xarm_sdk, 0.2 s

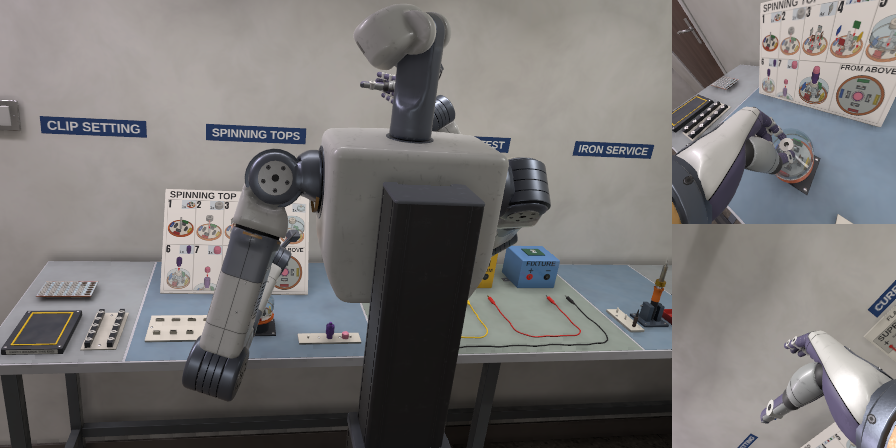R 570 -32 1430, 50 86 11, 86 -51 8, 96, tips 15 -12 123, 21 106 124, 4 106 125, -13 107 122, -28 104 102. L 414 240 905, 35 -25 -91, -65 -76 -4, 6, tips 16 -38 125, 14 -73 125, 6 -44 68, -10 -41 61, -22 -41 55. Base. Camera -884 260 1594, 92 -14 -35, -13 -99 8
right.set_servo_cartesian([570.0, -31.8, 1430.4, 35.4, -81.9, -155.7])
right.set_gripper_position(850)
right.move_thumb(14.9, -12.0, 123.1)
right.move_index(21.1, 105.6, 124.2)
right.move_middle(3.9, 106.3, 125.3)
right.move_ring(-12.5, 106.7, 121.6)
right.move_little(-28.1, 104.4, 102.2)
left.set_servo_cartesian([413.7, 239.7, 904.6, -177.3, -25.0, -41.9])
left.set_gripper_position(49)
left.move_thumb(16.3, -37.5, 124.5)
left.move_index(14.1, -72.5, 125.2)
left.move_middle(6.1, -43.7, 67.9)
left.move_ring(-9.8, -41.1, 60.7)
left.move_little(-21.8, -40.6, 55.0)
base.move(0.0, 0.0, 0.0)

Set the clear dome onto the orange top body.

right.set_servo_cartesian([570.0, -31.9, 1430.3, 35.3, -81.9, -155.6])
left.set_servo_cartesian([413.7, 239.7, 891.6, -177.3, -25.1, -41.9])
left.set_gripper_position(0)
left.move_thumb(17.0, -43.1, 123.0)
left.move_index(14.7, -67.2, 124.3)
left.move_middle(6.6, -43.7, 67.8)
left.move_little(-21.5, -40.6, 55.1)
base.move(0.0, 0.2, 0.0)
